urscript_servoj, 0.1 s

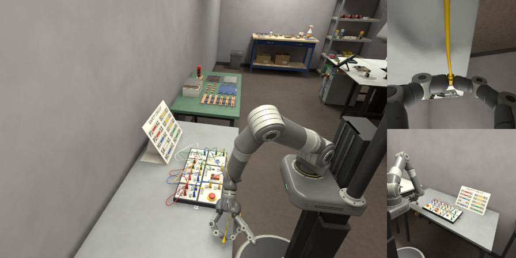R joints -38 53 -30 134 84 81 85, 416 241 912, 4 71 -70, -97 20 14, 4, tips 0 -16 158, 30 126 156, 0 12 161, -30 126 156. Torso joints 874. Base. Camera 492 886 1844, 10 -85 -51, -99 -13 2
servoj([-0.6556, 0.9189, -0.5229, 2.3308, 1.4694, 1.4137, 1.4871])
rq_move(248)
set_thumb([0.000, -0.016, 0.158])
set_index([0.030, 0.126, 0.156])
set_middle([0.000, 0.012, 0.161])
set_ring([-0.030, 0.126, 0.156])
set_torso([0.874])
set_base([0.000, 0.000, 0.0000])

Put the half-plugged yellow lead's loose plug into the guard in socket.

servoj([-0.6944, 0.8630, -0.5670, 2.3216, 1.3888, 1.3606, 1.5569])
rq_move(255)
set_thumb([0.000, -0.005, 0.151])
set_index([0.030, 0.127, 0.156])
set_middle([0.000, -0.007, 0.149])
set_base([0.000, 0.000, 0.0001])
